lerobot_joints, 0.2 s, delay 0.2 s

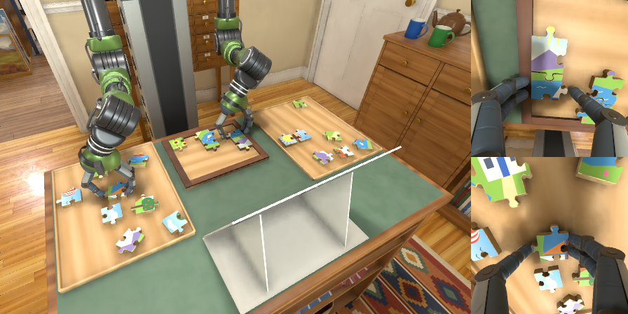R joints 6 8 93 -41 -102 -94, 490 -337 23, 0 0 -100, 18 98 0, 55, tips 0 -36 145, 12 36 147, -12 36 146. L joints -13 -3 108 38 -93 109, 424 69 32, 2 1 -100, 0 -100 -1, 64, tips 0 41 145, 12 -40 147, -12 -41 146. Torso joints 638. Base. Camera 1061 -284 585, -64 36 -68, 48 88 2
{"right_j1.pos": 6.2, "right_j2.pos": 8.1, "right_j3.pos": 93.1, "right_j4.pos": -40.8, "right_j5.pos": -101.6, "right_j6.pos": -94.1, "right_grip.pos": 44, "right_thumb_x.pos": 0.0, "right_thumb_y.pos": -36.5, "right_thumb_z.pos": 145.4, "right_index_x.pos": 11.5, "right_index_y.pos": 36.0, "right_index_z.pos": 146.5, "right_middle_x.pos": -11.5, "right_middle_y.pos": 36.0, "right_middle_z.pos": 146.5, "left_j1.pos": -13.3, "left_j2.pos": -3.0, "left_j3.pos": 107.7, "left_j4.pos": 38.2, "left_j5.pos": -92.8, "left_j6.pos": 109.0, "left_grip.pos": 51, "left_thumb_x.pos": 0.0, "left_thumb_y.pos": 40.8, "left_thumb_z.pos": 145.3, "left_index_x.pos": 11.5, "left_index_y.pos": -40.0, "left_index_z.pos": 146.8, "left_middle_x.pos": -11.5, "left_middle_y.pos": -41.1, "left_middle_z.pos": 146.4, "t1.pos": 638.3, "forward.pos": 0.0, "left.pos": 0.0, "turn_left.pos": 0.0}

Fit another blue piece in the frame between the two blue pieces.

{"right_j1.pos": 6.1, "right_j2.pos": 8.3, "right_j3.pos": 96.0, "right_j4.pos": -41.3, "right_j5.pos": -103.8, "right_j6.pos": -96.2, "right_grip.pos": 32, "right_thumb_x.pos": 0.0, "right_thumb_y.pos": -31.1, "right_thumb_z.pos": 144.7, "right_index_x.pos": 11.5, "right_index_y.pos": 31.5, "right_index_z.pos": 145.9, "right_middle_x.pos": -11.5, "right_middle_y.pos": 31.5, "right_middle_z.pos": 145.8, "left_j1.pos": -10.0, "left_j2.pos": -2.8, "left_j3.pos": 110.5, "left_j4.pos": 38.7, "left_j5.pos": -96.2, "left_j6.pos": 109.5, "left_grip.pos": 43, "left_thumb_x.pos": 0.0, "left_thumb_y.pos": 36.3, "left_thumb_z.pos": 145.3, "left_index_x.pos": 11.5, "left_index_y.pos": -35.5, "left_index_z.pos": 146.8, "left_middle_x.pos": -11.5, "left_middle_y.pos": -36.7, "left_middle_z.pos": 146.4, "t1.pos": 638.4, "forward.pos": 0.0, "left.pos": 0.0, "turn_left.pos": 0.0}
